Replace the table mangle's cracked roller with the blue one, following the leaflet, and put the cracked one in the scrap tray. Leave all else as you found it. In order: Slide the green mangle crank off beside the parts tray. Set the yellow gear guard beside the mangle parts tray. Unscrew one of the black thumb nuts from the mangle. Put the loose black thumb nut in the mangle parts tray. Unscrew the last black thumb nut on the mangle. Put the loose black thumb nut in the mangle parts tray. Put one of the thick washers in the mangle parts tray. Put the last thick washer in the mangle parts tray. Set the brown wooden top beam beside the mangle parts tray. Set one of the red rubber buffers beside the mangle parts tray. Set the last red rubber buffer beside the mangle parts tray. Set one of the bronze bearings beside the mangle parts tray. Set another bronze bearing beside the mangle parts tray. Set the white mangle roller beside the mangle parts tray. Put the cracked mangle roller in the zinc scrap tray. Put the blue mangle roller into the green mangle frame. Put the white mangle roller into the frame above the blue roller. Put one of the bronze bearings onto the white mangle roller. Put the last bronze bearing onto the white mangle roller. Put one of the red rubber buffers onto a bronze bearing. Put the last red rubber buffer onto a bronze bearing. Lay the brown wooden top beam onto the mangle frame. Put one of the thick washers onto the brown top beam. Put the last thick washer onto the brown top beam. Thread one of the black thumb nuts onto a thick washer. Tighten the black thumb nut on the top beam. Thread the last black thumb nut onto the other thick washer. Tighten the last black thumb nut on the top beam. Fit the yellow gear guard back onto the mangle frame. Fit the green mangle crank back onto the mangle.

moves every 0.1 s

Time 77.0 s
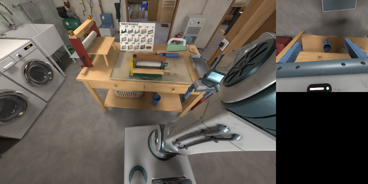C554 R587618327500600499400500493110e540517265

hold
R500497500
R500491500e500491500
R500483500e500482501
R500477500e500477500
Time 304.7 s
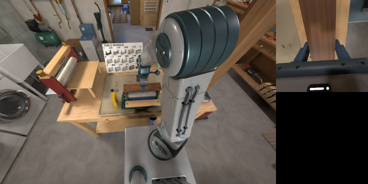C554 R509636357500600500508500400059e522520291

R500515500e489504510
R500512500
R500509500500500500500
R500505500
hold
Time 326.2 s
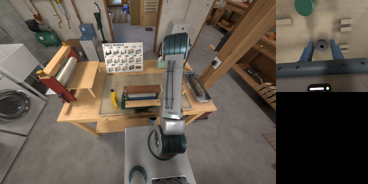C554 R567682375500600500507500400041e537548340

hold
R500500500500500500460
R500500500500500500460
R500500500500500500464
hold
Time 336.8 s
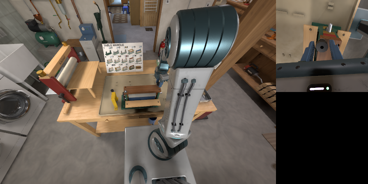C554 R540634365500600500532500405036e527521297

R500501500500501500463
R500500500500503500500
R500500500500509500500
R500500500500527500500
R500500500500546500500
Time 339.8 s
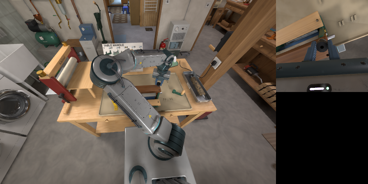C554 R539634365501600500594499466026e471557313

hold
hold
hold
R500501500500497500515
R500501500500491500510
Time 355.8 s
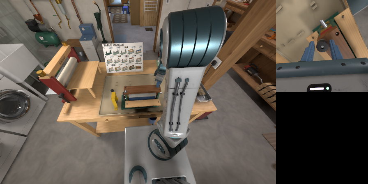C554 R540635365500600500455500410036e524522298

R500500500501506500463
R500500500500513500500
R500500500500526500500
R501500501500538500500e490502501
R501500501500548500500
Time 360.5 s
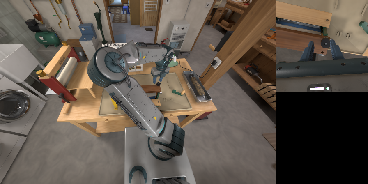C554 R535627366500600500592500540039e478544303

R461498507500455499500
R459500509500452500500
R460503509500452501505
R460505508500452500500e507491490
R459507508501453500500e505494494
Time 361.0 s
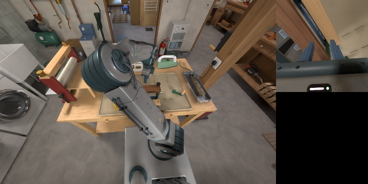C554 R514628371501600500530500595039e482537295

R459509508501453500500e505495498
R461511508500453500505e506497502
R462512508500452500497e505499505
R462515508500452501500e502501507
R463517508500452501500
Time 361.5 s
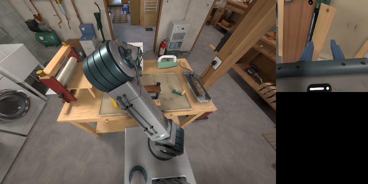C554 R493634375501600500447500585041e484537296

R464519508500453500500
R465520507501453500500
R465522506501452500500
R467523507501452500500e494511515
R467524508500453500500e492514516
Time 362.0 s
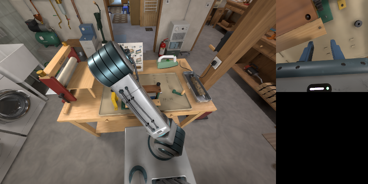C554 R475645379501600501401501514041e482541303

R468525507500453500500e493515517
R469526506500452500500e495515518
R469526506500452501500e495515518
R468526507500452501500
R468525507501452500500
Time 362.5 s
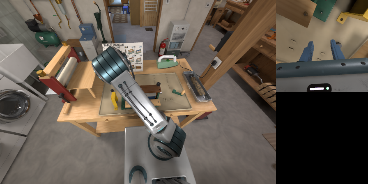C554 R458659382500600500425500434041e479549313

R468524507501453500500
R466523507501453500500
R468520506500456500500
R472516505500462500500e493520513
R481510504500473501500e494514508
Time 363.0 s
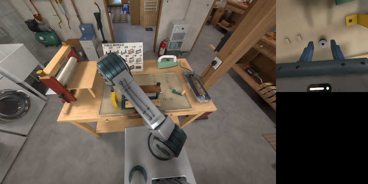C554 R442670385501600500496500400041e476560322

R490505502501487501500e497507503
hold
hold
hold
hold
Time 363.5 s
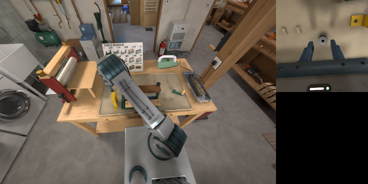C554 R439671386500600501507501400041e475561323

R499508499
R497516499
R496522499499500500500
R497521500
R499517500
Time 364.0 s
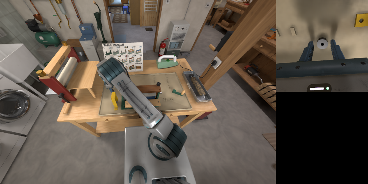C554 R438680386500600500507500400041e473566325

R500512500
R500506500
hold
hold
R500500499500500500460
R500500500500500500460
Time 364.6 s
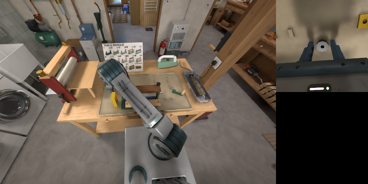C554 R438682386500600500507500400030e472568326

R500500500500500500470
hold
R501496500
R501489500
R500480500
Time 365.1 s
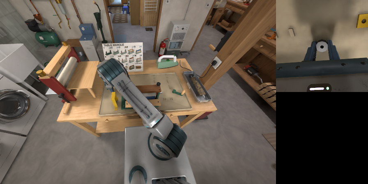C554 R438681386500600500507500400026e473567325

R500472499
R500470500
R501474500
R500483500
R500492500
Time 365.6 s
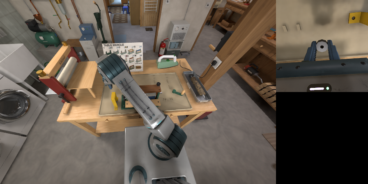C554 R438668386500600500507500400026e476560322

R500498500
hold
hold
R508490493500494500500
R517480485500486500500
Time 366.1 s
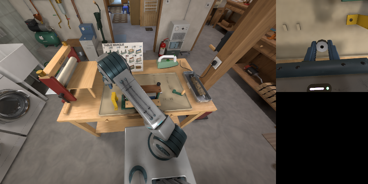C554 R440665384500600500513500401026e477558321

R527469477500479500500e521462481
R532464472500475499500
R531460471500473499500
R530457472500472499500
R531456474499472500500
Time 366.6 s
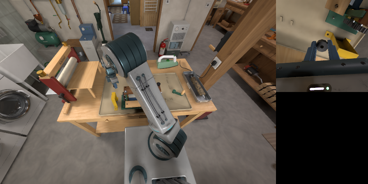C554 R455646370500600501556501417026e492538310

R531457473499472500500
R534463470500472499500
R537470466500472499500
R537478466499475499500
R534485470499478499500
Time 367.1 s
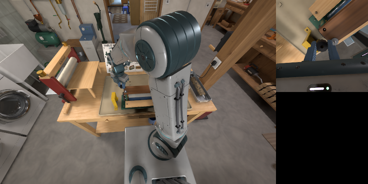C554 R473630354500600500588500452026e513523295

R523495480500484499500
R512503489500491500500
R505505496
hold
hold
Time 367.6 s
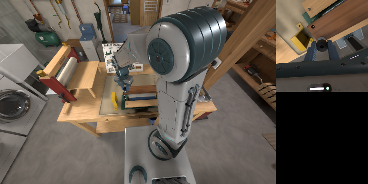C554 R478630350500600500593500463026e518521290

hold
R499503500
R500507500
R500509500
R500509500
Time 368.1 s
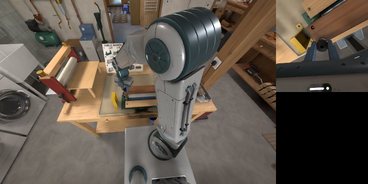C554 R478633350500600500593500463026e518521291

R500506500
hold
hold
R500502500
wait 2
R500503500500523499500
R500503500500546500500
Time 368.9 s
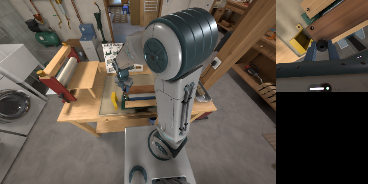C554 R478634350500600500588500453026e517521292

R500503500500558500500
R500503500500559500500e492502496
R500503501500559500500
R500503501499558500500
R499503501500558500500
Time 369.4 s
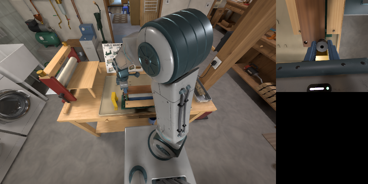C554 R478634350501600500504500400026e514521290

R499503501500559500500
R499503501500559500500
R499503501500559500500
R499503502500559501500e490502496
R500503502500559500500
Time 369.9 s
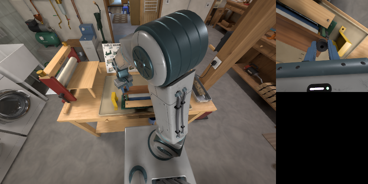C554 R478634350501600500415501447026e511522288

R500503502500559500500
R500503502500559500500
R500503502500558500500
R500503502500559500500
R500503502500559500500e488503495
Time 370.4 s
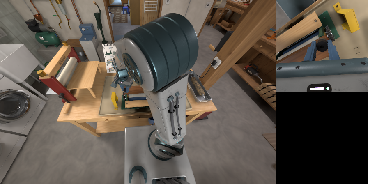C554 R478634350501600499411501546026e508522286

R500503502500559500500
R501503502500559500500
R501503501500559500500
R501503501500559500500e483505492
R501504501500558500500
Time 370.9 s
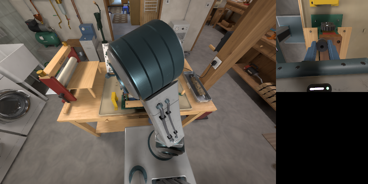C554 R478634350500600499496501600026e502524282

R501504501500558499500
R501504501500559499500
R501504501500559500500
R501504500500555500500
R501504500500536499500
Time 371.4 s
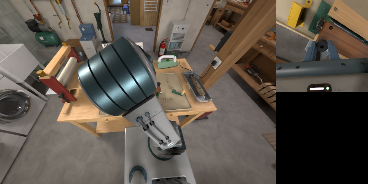C554 R478634350500600500583500555026e492527277

hold
hold
hold
R500504500500498500515
R500504500500491500510
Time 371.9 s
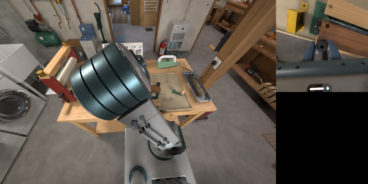C554 R478634350500600500588500547041e491528276

R500503500500472500500
R501500500500454500500
R502499500500444500500
R501499501500442500500
R499499500500442500500
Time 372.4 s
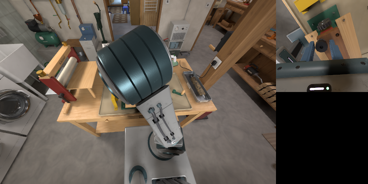C554 R478634350501600500521500598036e499525281

R500500500500442500500
R500500500500442500500
R500500500500443500500e509497505
R500500500500443500500
R500500500500442500500
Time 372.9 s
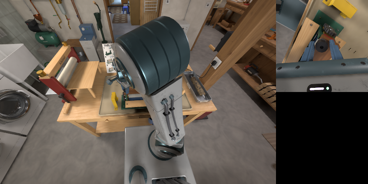C554 R478635350501600500426501568036e505523285

R501499500500442500500
R501499500500442500500
R500500500500442500500
R500500500500442500500
R500500500500442500500
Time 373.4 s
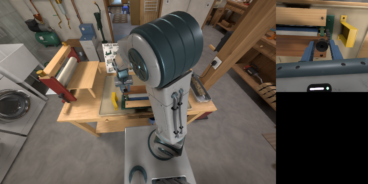C554 R478634350501600500405501470036e510522288

R501500500500442500500
R500500500500442500500
R500500500500442500500e502500502
R500500500500442500500
R500500500500442500500
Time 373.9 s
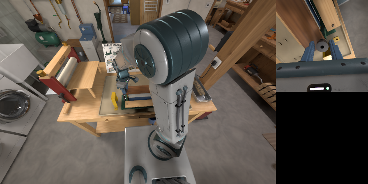C554 R478635350500600500479500402036e513522289

R500500500500443500500
R501500500500443500500
R500500500500442500500
R500500500500442500500
R500500500500442500500
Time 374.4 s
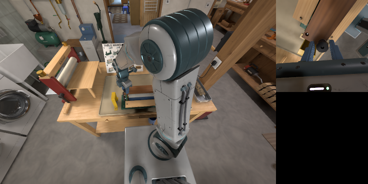C554 R478635350501600499574499432036e515522292

R501500500500446500500
R501500500501465500500
hold
R500499500500498500500
hold
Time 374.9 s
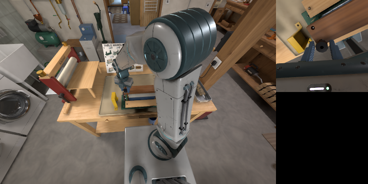C554 R478634350501600500595499468036e517521292

hold
R500501500500503500463
R500500500500509500500
R500500500500528500500
R500500500500547500500
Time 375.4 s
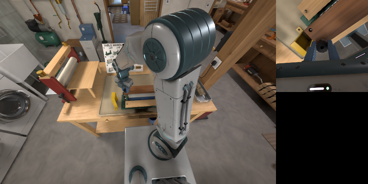C554 R478635350501600500583499444026e517521292

R500500500500556500500e493501495
R500500500500558500500
R499500500500558500500
R499500501500558500500
R499500501500558500500
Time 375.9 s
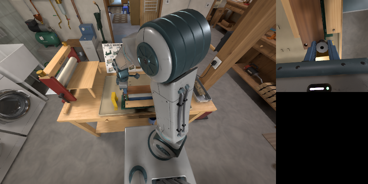C554 R478634350501600500493500400026e514522290

R499500501500558500500
R499500501500558500500
R499500502500558500500e492501496
R499500502500558500500
R499500502501558500500
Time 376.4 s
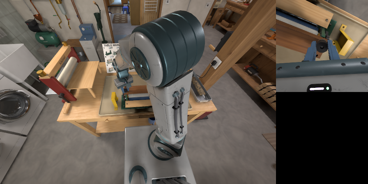C554 R478634350501600499410500456026e511522289

R499501502501558500500
R500501502500558500500
R500501502500558500500e490502495
R500501502500558500500
R500501502500558500500
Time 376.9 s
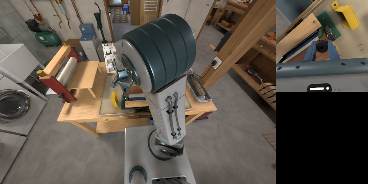C554 R478634350500600500417501556026e507522286

R501501502500558500500
R501501502500558500500e487503494
R501501502500558500500
R501501501500559500500
R501501501500559500500
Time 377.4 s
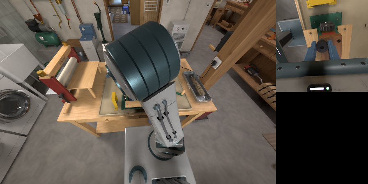C554 R478635350500600500507500600026e502524282

R501501501499558500500
R501501501499558500500e478509490
R501501500499558500500
R501501500499554500500
R501501500500535500500
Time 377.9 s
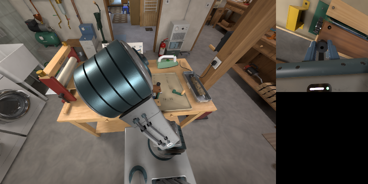C554 R478634350501600500587499549026e492528277

hold
hold
hold
R501501500499497500515
R501501500499491500510
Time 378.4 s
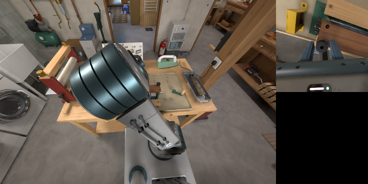C554 R478635350501600500588500547041e490528277

R500501500500472500500
R500500500501453500500
R501499500500444500500
R501499500500442500500
R500500500500442500500
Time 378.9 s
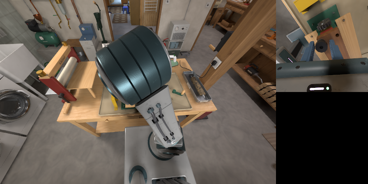C554 R478635350501600500521500598036e499525281

R500500500500442500500
R500499500500442500500
R500499500500442500500
R500500500500443500500
R500500500500443500500
